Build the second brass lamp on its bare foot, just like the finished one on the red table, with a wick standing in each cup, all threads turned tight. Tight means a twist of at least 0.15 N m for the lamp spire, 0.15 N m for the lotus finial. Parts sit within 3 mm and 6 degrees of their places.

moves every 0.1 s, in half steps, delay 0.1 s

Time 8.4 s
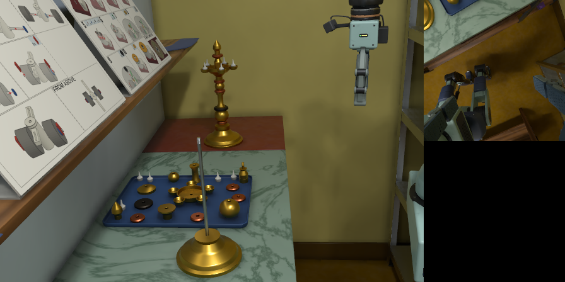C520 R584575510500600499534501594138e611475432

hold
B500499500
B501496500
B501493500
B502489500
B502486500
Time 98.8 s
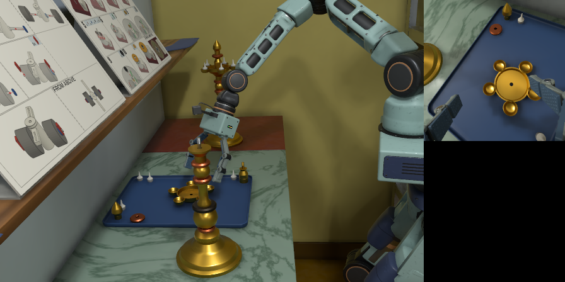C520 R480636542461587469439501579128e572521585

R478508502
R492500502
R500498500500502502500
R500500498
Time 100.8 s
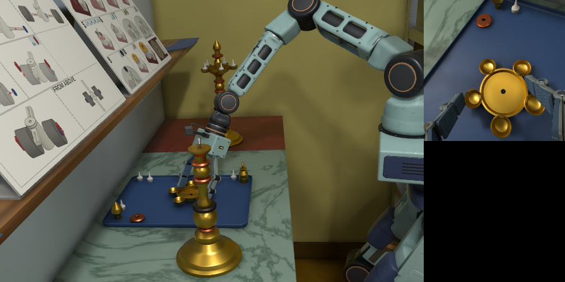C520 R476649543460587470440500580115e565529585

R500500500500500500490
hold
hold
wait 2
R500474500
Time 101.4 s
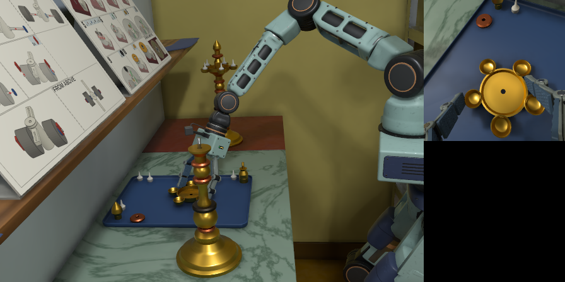C520 R476649543460587470440500580114e565529585

R500444498
R502410490500496502500
R508394478502492502500
R513394462502488500500
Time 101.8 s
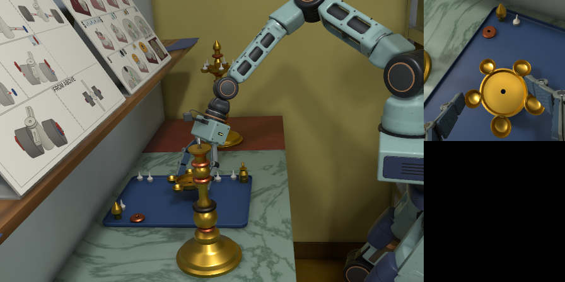C520 R476632541461587469438500578114e571519584

R517398446500482500500e532462493
R521402436498478500500
R523408434498478502500
R521410430500478502500
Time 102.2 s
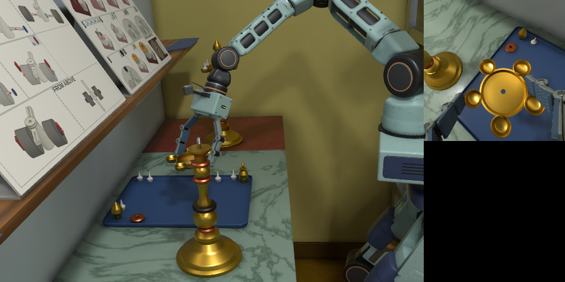C520 R481612528466587464427500569114e578511581

R523410428500476500500
R523408428500476500500
R523408430498478500500
R525408428498478500500
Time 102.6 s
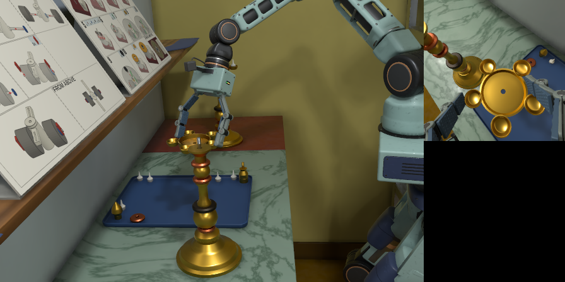C520 R486593513473587459417500556114e581504577

R523408428500476502500e502486484
R523412430500476500500e496488484
R523410428498476500500
R525420424498476500500
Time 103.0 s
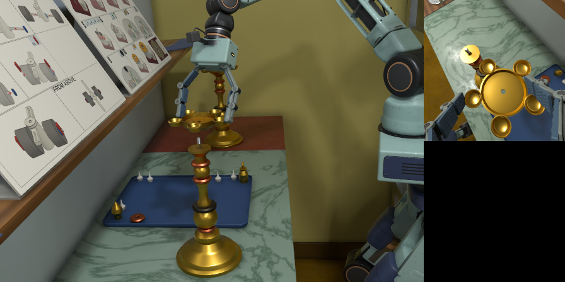C520 R490574497481587455408500540114e580501572

R528428413498472502500
R530448407500470502500
R530464407500470500500
R525480424500476500500
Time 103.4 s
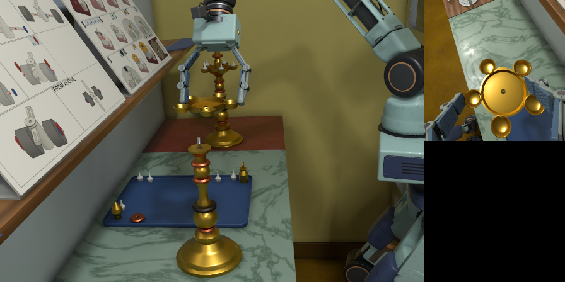C520 R497562478491587452402500519114e574499565

R517490448498484500500
R510496476
R504498496498498500500
R500498502
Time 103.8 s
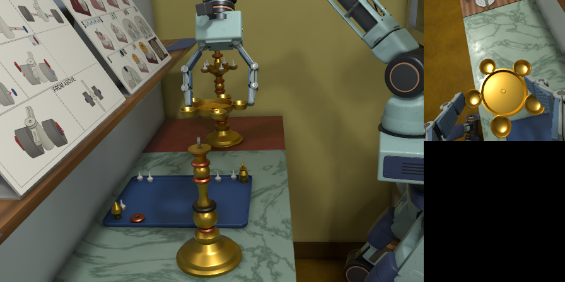C520 R499561470495587451401501512114e571500562

hold
R496498500500500502500
R482498502
R466498505
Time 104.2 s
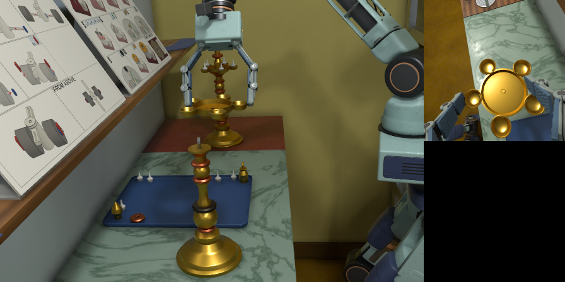C520 R498561471494587450401500511114e569501562

R458506505
R462514503
R476528502e478522502
R492540502
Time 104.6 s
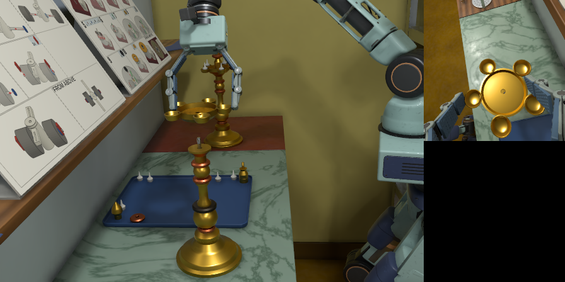C520 R490565471495587451401500511114e563505560

R500544502
R502542502
R502534500
R500524500
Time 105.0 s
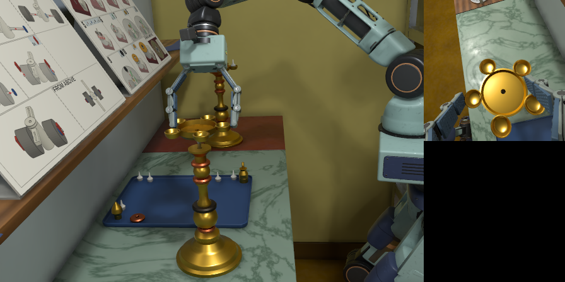C520 R490574471494587450401500511114e562508562

R502522500
R498532500
R498522500
R498516502500500500513
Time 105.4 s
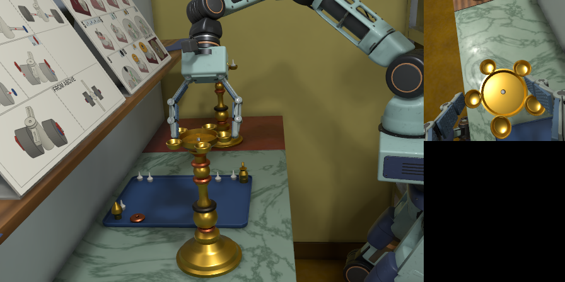C520 R490579471495587450401500511114e561509563

hold
R498500500
R500500500
hold
